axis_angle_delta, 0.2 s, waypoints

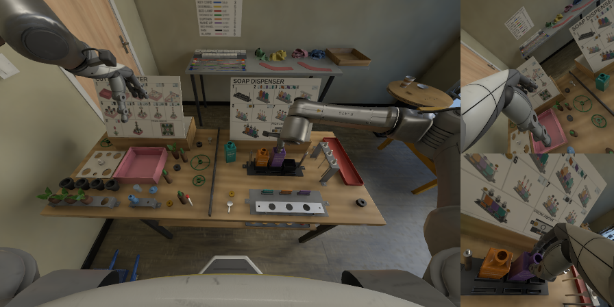R 608 -230 155, 2 -1 -100, 93 -37 2, 18, tips 16 33 134, 26 65 135, 8 68 135, -11 46 60. L 537 286 426, 0 0 -100, -100 0 0, 104, tips 9 10 133, 25 -112 135, 6 -113 135, -11 -113 131. Base. Head 0 50. Camera 131 1 687, 64 0 -77, 0 -100 0

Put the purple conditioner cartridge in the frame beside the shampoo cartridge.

right position: -0.1 0.0 -2.2; rotation: -0.09 0.03 1.00 0.5; gripper: 0.2; thumb: -0.1 2.8 -1.1; index: -0.3 -1.4 -0.5; middle: -0.1 -1.5 -0.7; ring: 0.0 -0.1 0.0
left position: 0.0 0.0 0.0; rotation: 0.08 1.00 -0.03 0.1
base: 0.0 0.0 0.0
head: 0.1 0.0
